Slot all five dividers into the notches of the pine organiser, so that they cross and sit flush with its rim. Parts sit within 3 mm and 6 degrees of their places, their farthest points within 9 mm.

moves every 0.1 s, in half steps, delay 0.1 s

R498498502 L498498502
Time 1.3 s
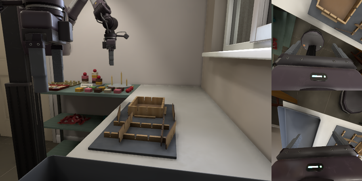C511 R457517340500600500483500599110e396426380 L466514502500600500517500401110e427398554

B504499497
B514495491
B527491484
B534488479
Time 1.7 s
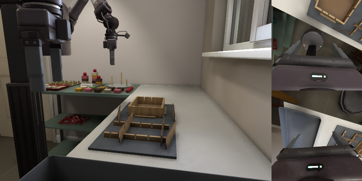C511 R458516336500600500487500599110e400427379 L473514498500600500513500401110e434398551

L508504500 B534488479
R502500502 B527490484
B514495491
hold
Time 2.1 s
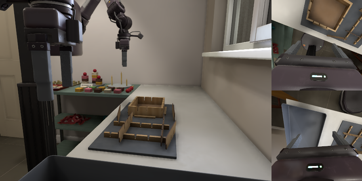C511 R464518330499600501491499600110e405426375 L485515491499600500509500400110e449398546

hold
hold
hold
hold
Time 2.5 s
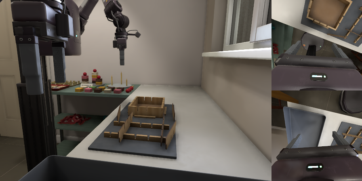C511 R461516331500600500491500600110e405426375 L483514492500600500509500400110e448398546

hold
hold
hold
hold
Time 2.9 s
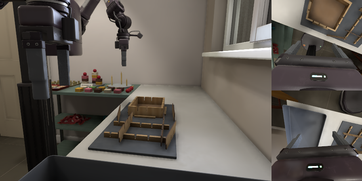C511 R462517330500600500491500600110e405426375 L483514491500600500509500400110e448398546

R497498504500500500460 L493502513500494500500
R500500502500500500460 L491506525500486500500
R500500502500500500460 L485512548500474500500
L476516571500462500500
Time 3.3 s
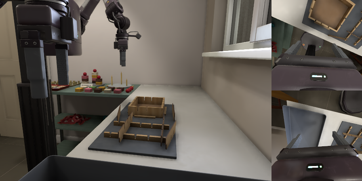C511 R462517330500600501491499600099e405426375 L481516499500600500524500403110e449398551

R495496503500500500460 L469520590500452500500
R495496503500500500460 L465522599500446500500
R498498502500500500460 L464522601500444500500e506518597
R500500502500500500460 L466522602500444500500e512540618
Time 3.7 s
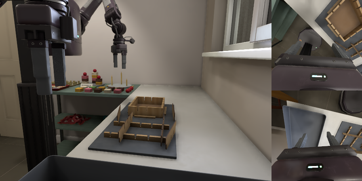C511 R462517330500600501491499600056e405427375 L475521517500600500556500417110e449399569

R500498502498500500462 L466524602500444500500e509556626
L467524598500446500500e499564622
L472518582500456500500e488564604
L478512561502468500500e487558579
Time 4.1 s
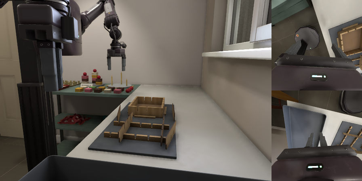C511 R462516331500600500491500600018e405426375 L467526539500600499585500448110e447413596

L485508536502480500500e493542548
L493504517502490500500e500524522
R498500502 L499500506
L499500504
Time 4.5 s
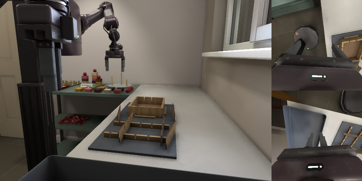C511 R462517330500600500491500600018e405427375 L466527542499600500589500454110e446419603

hold
hold
hold
hold
L498498502
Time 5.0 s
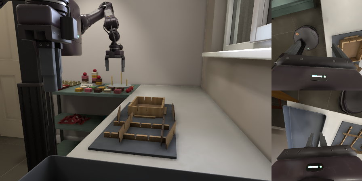C511 R462517331500600500491500600018e405426375 L466527543499600500589500454110e446419603

R497496504
L495498503
hold
hold
hold
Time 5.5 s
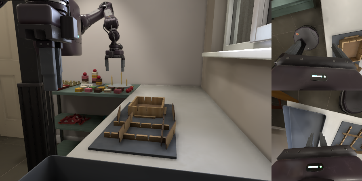C511 R462516331500600500491500600018e405426375 L466527543499600500589500454110e446419604

R498500502
R497508507502498500500
R497518518504496501500
R498532530506492501500e498524489
R500546543508488501500e497538485
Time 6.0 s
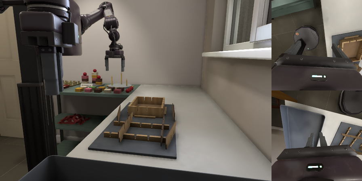C511 R462521334499600503488497599018e405429374 L466527543499600500589500454110e446419604

R504556554510484502500e499542485
R510562567511480504500e505546485
R517566583512476502500e511552484
R525566594512470502500e517554485
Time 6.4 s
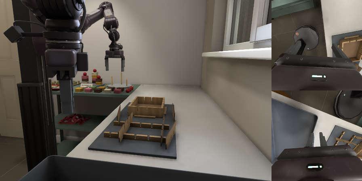C511 R464535348496599511473489596018e405438371 L466527543499600500589500454110e446419604

R531560604510464500500e519556487
R536552611508460500500e525554488
R541542616509456498500e536554491
R545530616505452495500e544548494
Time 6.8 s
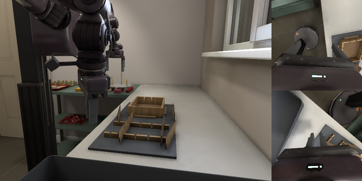C511 R474548375491598516442482580018e410450369 L466527543499600500589500454110e445419604

R544520612501452494500e550542495
R543508606499452494500e555532502
R541498595498452491500e554522504
R535492584494454491500
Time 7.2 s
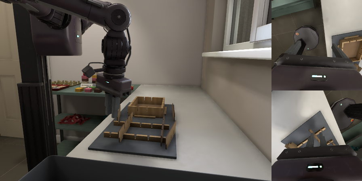C511 R482549395491599512419486557018e421457369 L466527543499600500589501454110e446419604

R531488573492456488500
R527484560492460488500e542508506
R521482549492466490500e539496507 Le503498496
R517484538493474493500e535494507
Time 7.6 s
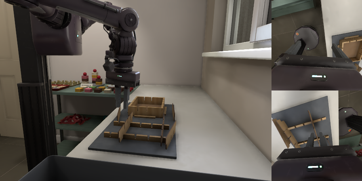C511 R488547408496600504405495532018e429458370 L466527543499600500589500454110e446418603

R516482532493478493500e531494506
R508488520495484495500e522496504
R502494511e512498500
Re508498501
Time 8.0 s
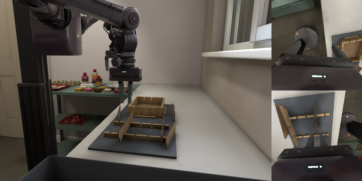C511 R491545413500600500402500520018e433457371 L466527543499600500589500454110e446419603

hold
hold
hold
R498510502
R498524502
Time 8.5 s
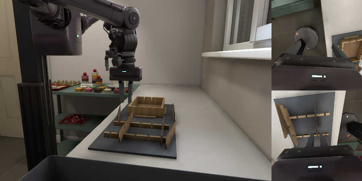C511 R491545413500600501402500520018e433457372 L466527543499600500589500454110e446418603

R498544502
R498558502
R498550500
R498532502
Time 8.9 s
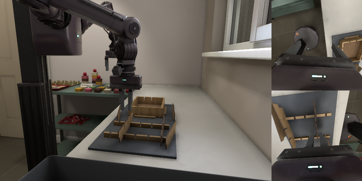C511 R491555412499600500402499520018e436459372 L466527543499600500589500454110e446418603

R498512502
R498502502
hold
hold
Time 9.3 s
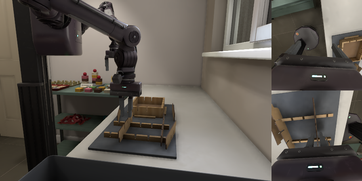C511 R491558412500600501402500520018e436460372 L466527543499600500589500454110e446418603

R498504502498500500500
R498512502
R500524502
R500532502
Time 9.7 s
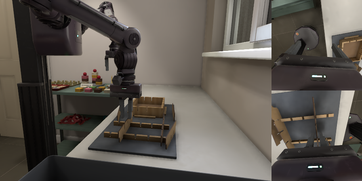C511 R491562412500600500402500520018e438460373 L466527543499600500589500454110e446418603

R498530502
R498522500
R498512500
hold
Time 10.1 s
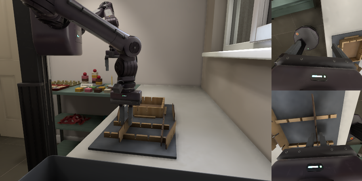C511 R491567412500600500402500520018e439462374 L466527543499600500589500454110e446418603

hold
R498498502500498498482
hold
R498498502500500500500
hold
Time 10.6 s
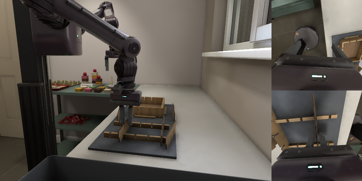C511 R491567412500600500402500519015e439462374 L466527543499600500589500454110e446418603

hold
hold
R498496502
R498486502
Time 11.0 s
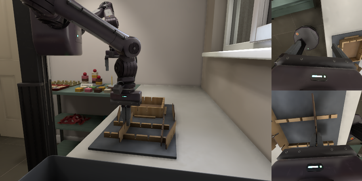C511 R491567412500600500402500519002e439462374 L466527543499600500589500454110e446418603

R498472502
R498450502
R498432502
R499432506
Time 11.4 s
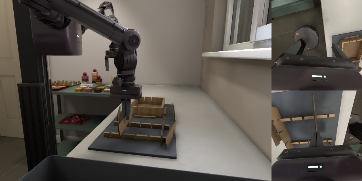C511 R491555413501600500402501519002e435460372 L466527543499600500589500454110e446418603

R500444512
R507466530
R511486551e548494515
R516496576e570494528 L500500502
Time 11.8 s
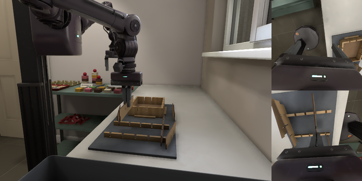C511 R493549421500600500402500519002e439458373 L466527543499600500589500454110e446418603

R522498596
R523498604
R522498608e593494558
R524498608e591488568
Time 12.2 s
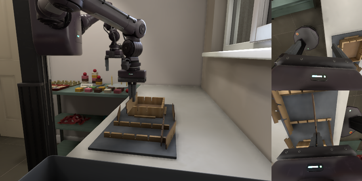C511 R497549441500600500402500519002e458458384 L466527543499600500589500454110e446419603

R525498606e587482578 Le500500498
R523500606e579478586
R523498606
R523498604
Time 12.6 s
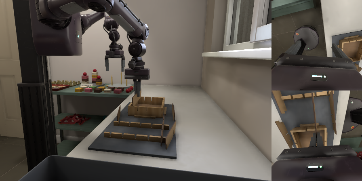C511 R503549464500600500402500519002e475454402 L466527543499600500589500454110e446418603

R520502597e550498589
R518514579e539488583
R513522558
R506520532
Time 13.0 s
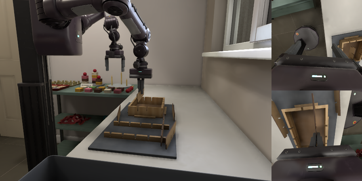C511 R507553483500600500402500519002e483454419 L466527543499600500589500454110e446418603

R500510512
R498502502
hold
hold
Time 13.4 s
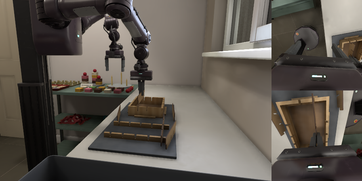C511 R507554483500600500402500519002e484455420 L466527543499600500589500454110e446418603

hold
hold
hold
R499500496
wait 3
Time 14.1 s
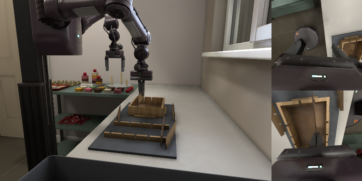C511 R508554483500600500402500519002e484455420 L466527543499600500589500454110e446418603

R498500500
R498504498
R498508498
R498510498
R498510500
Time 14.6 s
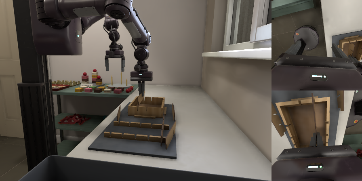C511 R508555483500600500402500519002e484456420 L466527543499600500589500454110e446418603

R498510500
R498510500
R498510500
R498510500
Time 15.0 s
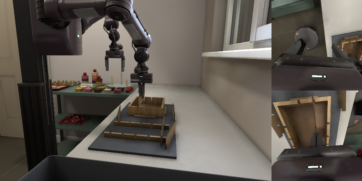C511 R508558483500600500402500519002e484457421 L466527543499600500589500454110e446418603

R498512500
R498512498
R498512498
R498510498
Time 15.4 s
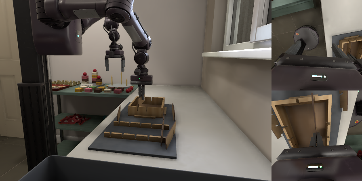C511 R508561483500600499402500519002e484458421 L466527543499600500589500454110e446418603

R498510500
R498512500
R498512500
R498510498
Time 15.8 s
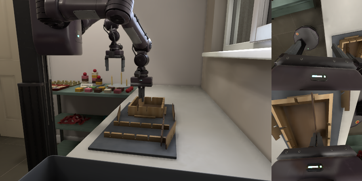C511 R508563483500600500402500519002e484460422 L466527543499600500589500454110e446418603

R498514498
R498516498
R498516500
R498516500
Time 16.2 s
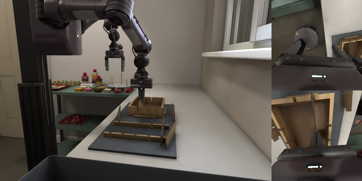C511 R508565483500600500402500519002e484461422 L466527543499600500589500454110e446418603

R498520500500500500500
R498522500
R498524498
hold
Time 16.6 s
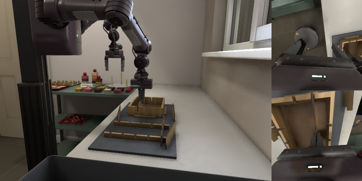C511 R508567483500600500402500519003e484462422 L466527543499600500589500454110e446418603

hold
hold
hold
hold
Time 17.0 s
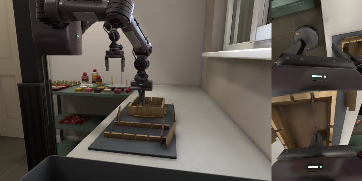C511 R508567483500600500402500519002e484462422 L466527543499600500589500454110e446418603

R498500500
hold
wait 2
R498498500
hold
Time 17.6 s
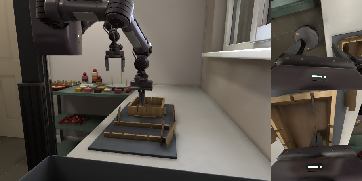C511 R508567483500600500402500519002e484462422 L466527543499600500589500454110e446418603

hold
hold
R498498500500500500516
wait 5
R498498500
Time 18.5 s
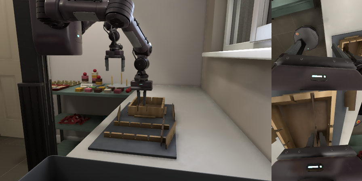C511 R508567483500600500402500519018e484462422 L466527543499600500589500454110e446418603

R498490498
R498478498
R498456498
R499442496500496500500
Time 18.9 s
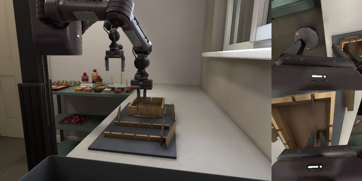C511 R508564483500600500402500519018e484460421 L466527543499600500589500454110e446418603

R500452490500488500500
R502472478500476500500
R507486461500456500500
R510496447500440500500e488480475
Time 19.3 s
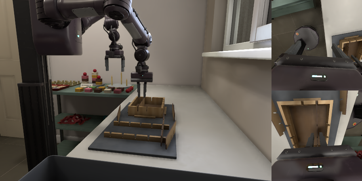C511 R509555479500600501400500505018e482455416 L466527543499600500589500454110e446418603

R510500439500430500500e486474469
R511498433500424500500
R513498433500420500500
R513500433498420500500
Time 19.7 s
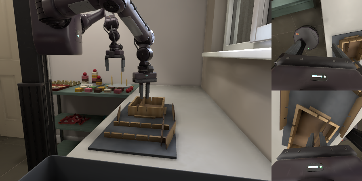C511 R511555466499600500412500453018e478450408 L466527543499600500589500454110e446418603

R511498431498420500500
R513498433500420500500
R513498433500422498500e478496467
R513498433500422498500e475510463
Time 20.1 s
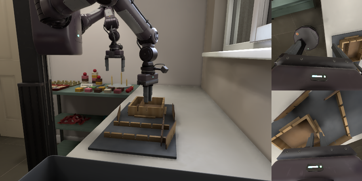C511 R515555449500600500460500408018e473447401 L466527543499600500589500454110e446418603

R511498433500420500500e477508469
R511500433500420500500e480506476
R513498433498420500500e480508476
R513498433498420500500e480514476
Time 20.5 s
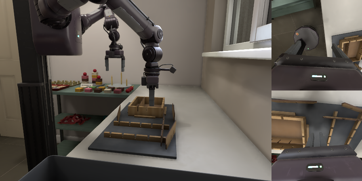C511 R518555436500600500512500401018e468449394 L466527543499600500589500454110e446418603

R513498433500420500500e485510483
R512498435500420500500e481510480
R512498435500420500500
R510500435500422500500e488506488
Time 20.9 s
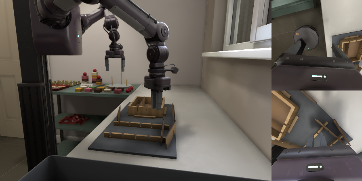C511 R522555420500600500571500430018e463451389 L466527543499600500589501454110e445419603

R512500437500426500500e492506490
R509506443498432500500
R508514459498448500500
R505516474500464500500e504514501
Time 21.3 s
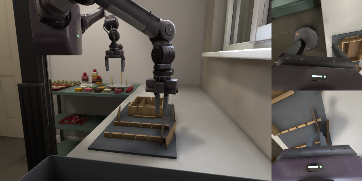C511 R524556408500600500595500468018e462451387 L466527543499600500589501454110e446418603

R500510488500480500500e504518503
R499502496
hold
R498498502
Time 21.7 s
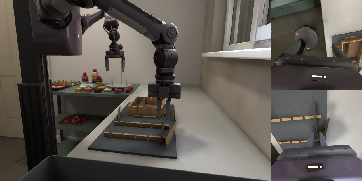C511 R525558405500600500598500480018e462453387 L466527543499600500589500454110e446418603

hold
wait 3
R495498503
R495496505
R497496504
